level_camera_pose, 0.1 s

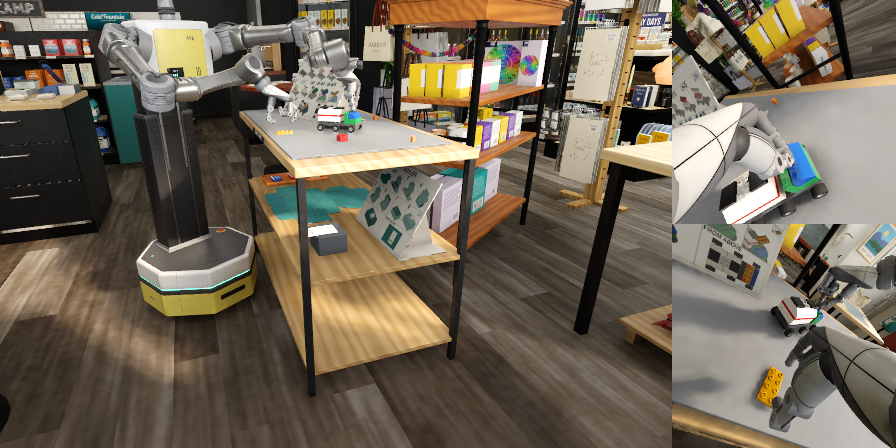R -211 265 1683, 0 100 0, 98 0 20, 33, tips 14 16 125, 16 85 126, 7 47 80, -11 43 72. L 63 220 1715, 2 100 0, -40 1 -92, 0, tips 18 -45 133, 18 -54 135, 7 -49 68, -11 -46 60. Base. Camera 1167, -1 38 92, 100 2 0
R447566671500600500598500520033t500500500i500500500m500500500r500500500 L516555679502600500460501408000t500500500i500500500m500500500r500500500 B500500500

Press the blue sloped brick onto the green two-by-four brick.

R448566670500600500598500520033i499501500m500500499 L516560678500600500460500408000t503469485i507530483
